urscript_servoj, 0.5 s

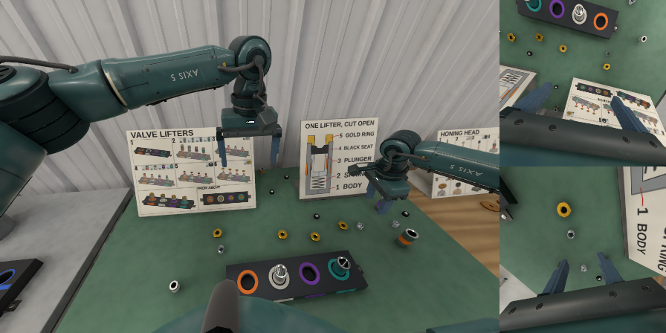R joints 89 77 -96 105 -100 89 -55, 405 -442 102, -3 -18 -98, 99 -12 0, 53. L joints 107 4 -87 77 -74 97 -106, 446 -49 273, 0 0 -100, 0 100 0, 110. Torso joints 420. Base. Head -7 38. Camera 115 -10 511, 78 -10 -62, -12 -99 0
servoj([1.5577, 1.3471, -1.6801, 1.8331, -1.7535, 1.5620, -0.9579]) # right
rq_move(132) # right
servoj([1.8682, 0.0720, -1.5261, 1.3425, -1.2948, 1.6988, -1.8460]) # left
rq_move(0) # left
set_torso([0.420])
set_base([0.000, 0.000, 0.0000])
set_head([-0.1215, 0.6632])

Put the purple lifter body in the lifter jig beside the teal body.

servoj([1.5328, 1.2795, -1.6410, 1.4051, -1.7118, 1.5436, -1.0957]) # right
set_base([0.000, 0.000, -0.0001])
